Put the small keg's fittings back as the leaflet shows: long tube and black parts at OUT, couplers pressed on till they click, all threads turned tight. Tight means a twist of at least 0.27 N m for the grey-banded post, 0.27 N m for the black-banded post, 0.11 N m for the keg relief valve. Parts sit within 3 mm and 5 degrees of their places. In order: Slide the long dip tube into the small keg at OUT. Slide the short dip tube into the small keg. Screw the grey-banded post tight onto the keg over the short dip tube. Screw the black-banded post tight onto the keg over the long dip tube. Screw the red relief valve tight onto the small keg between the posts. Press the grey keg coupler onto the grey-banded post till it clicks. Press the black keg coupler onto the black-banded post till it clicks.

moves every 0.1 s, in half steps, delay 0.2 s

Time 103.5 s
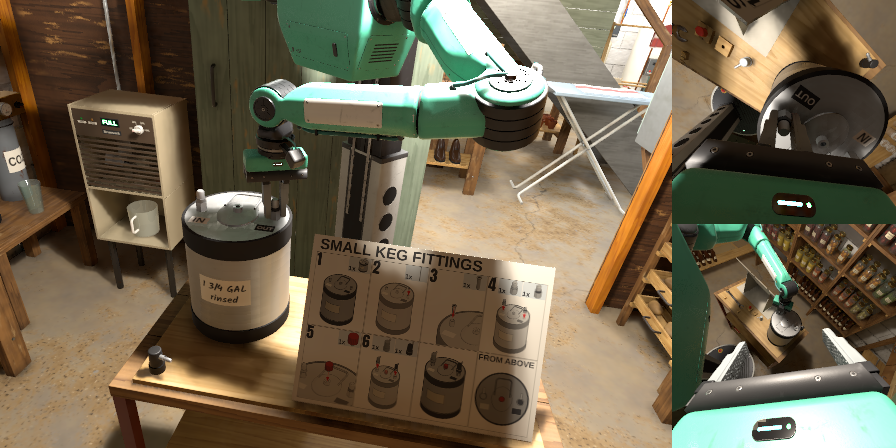C531 R441491518530566431432463436110e358513584 L473611435500600500402500480018e561543407

L500498502500610502500
L498498502500610502500
L500498502500610502500
L500498502500610502500e493484495
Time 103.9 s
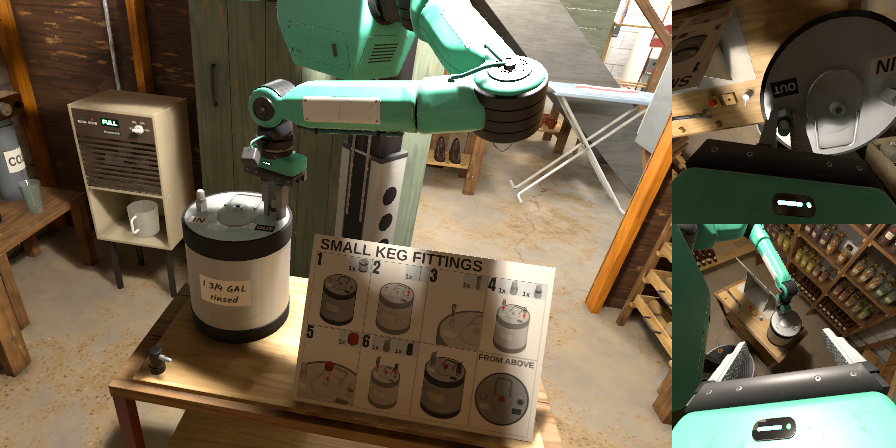C531 R441491518530566431432463436110e358513584 L473611435501600500419500559018e560539405

L500498502502610502500
L500498502502610502500
L500498502502610502500
L500498502502610502500e493484495
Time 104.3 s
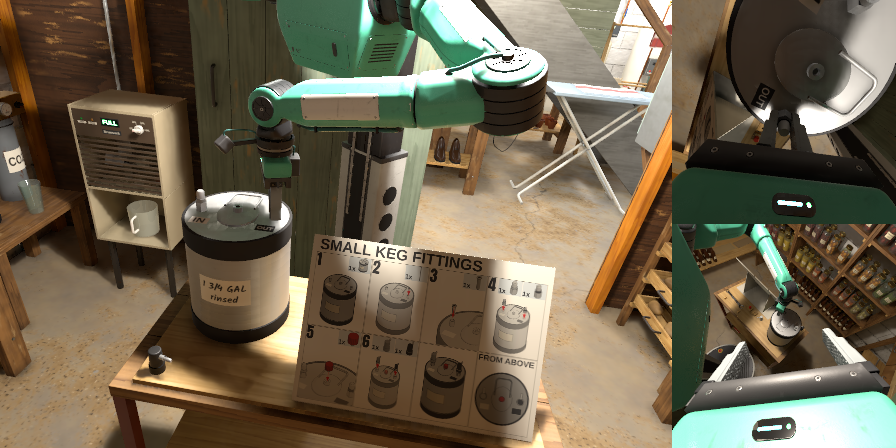C531 R441490518530566431432463436110e358513584 L473611435501600500490500599018e559536404

L500498502502610502500
L500498502502610502500
L500498502502610502500e493484495
L500498502502608502500
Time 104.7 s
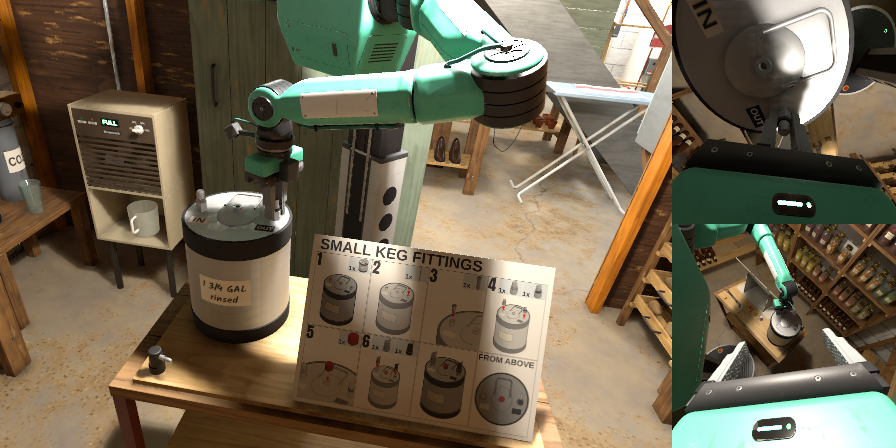C531 R441490518530566431432463436110e358513584 L473611435501600500567500575018e558533403

L500498502502590502500
L500498502502568502500
L500498502500552502500
L498498502500546500500
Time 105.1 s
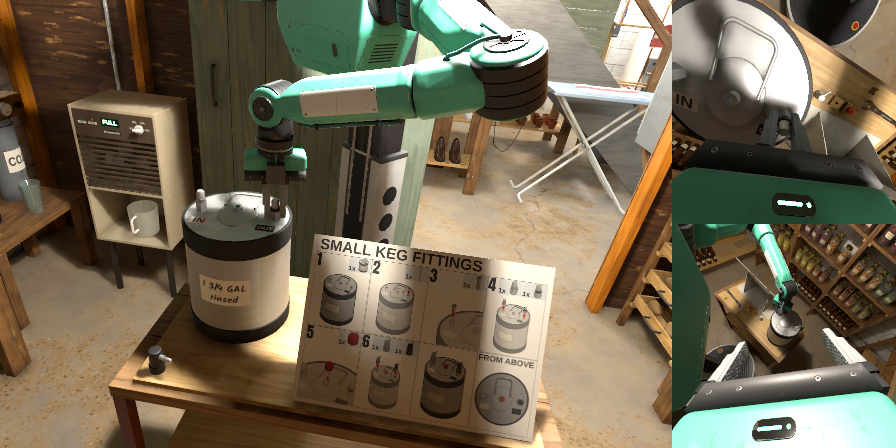C531 R441491518530566431432463436110e358513584 L473611435500600500600500507018e557531403

L498498502500556500500
L498498502500568502500e492488497
L498498502500562502500
L498498502500546502500
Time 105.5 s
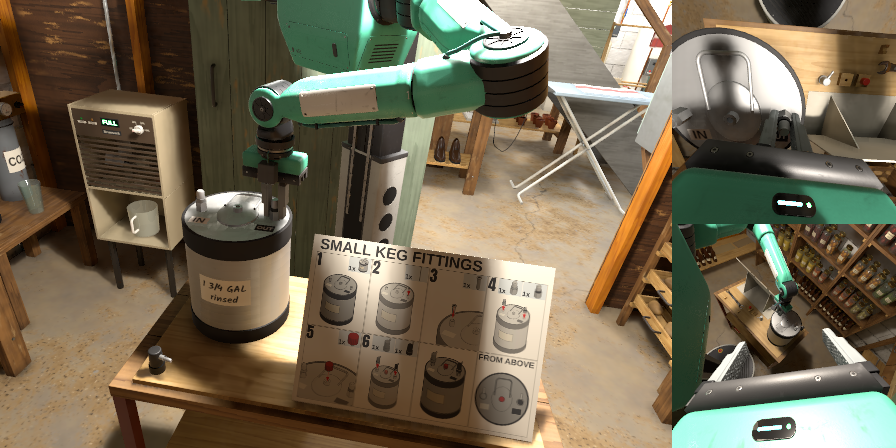C531 R441490518530566431432463436110e358513584 L473611435500600500594500467018e556530402

L498498502500526502500
hold
hold
L500498502500502500526
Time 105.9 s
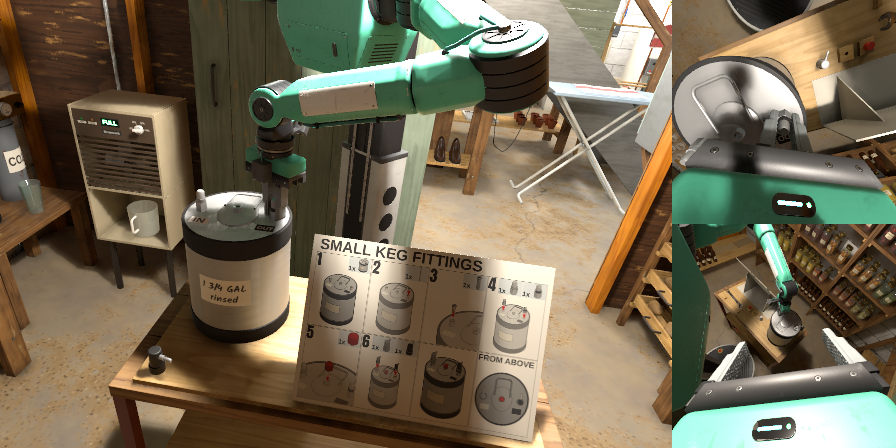C531 R441491518530566431432463436110e358513584 L473611435500600500578500437018e556528402

hold
hold
L500498502
hold
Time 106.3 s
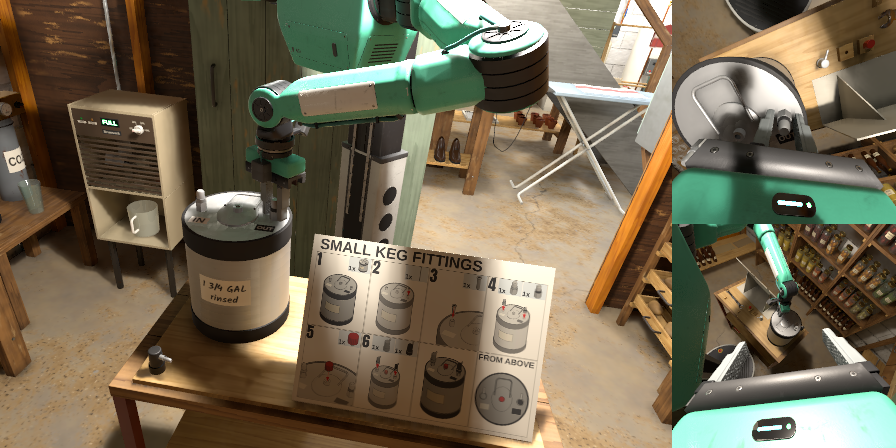C531 R441491518530566431432463436110e358513584 L473611435500600501577500437039e556528402

hold
hold
hold
L502500502
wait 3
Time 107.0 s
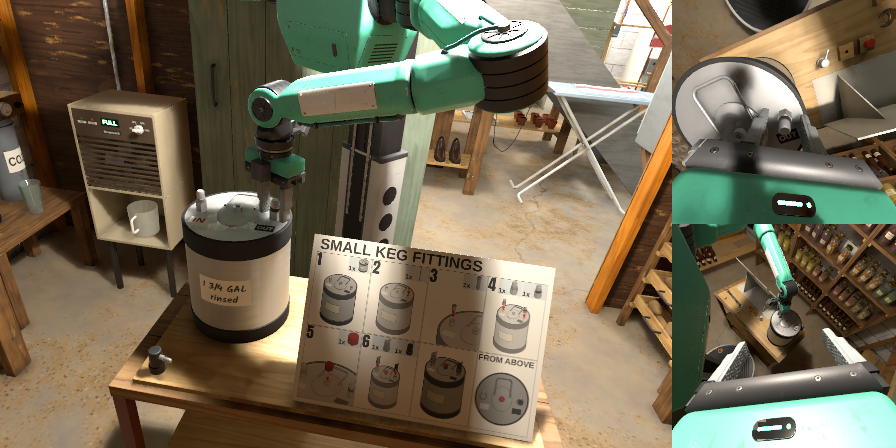C531 R441491518530566431432463436110e358513584 L473611435500600501577500436044e556528402

L502482504
L507466505
L532464516496494502500
L562474529493486505497
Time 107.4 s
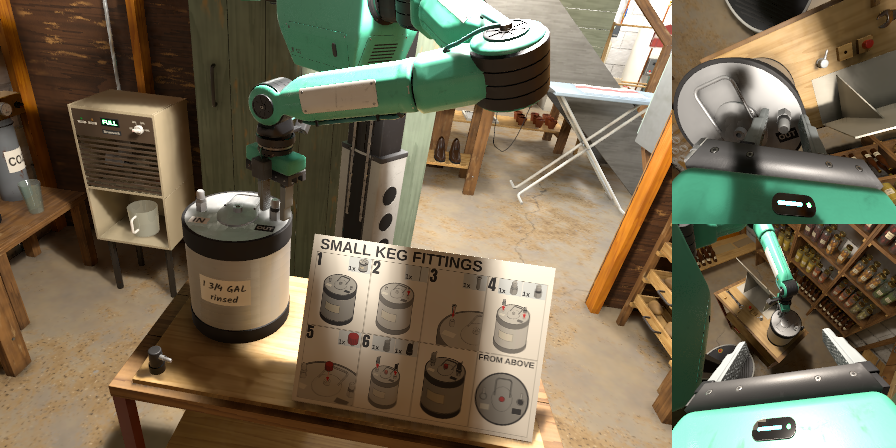C531 R441491518530566431432463436110e358513584 L473609435500600500577500436044e556527402

L584502529488478503500
L589532522488470499500
L586556508488464497500
L580568497488460497500
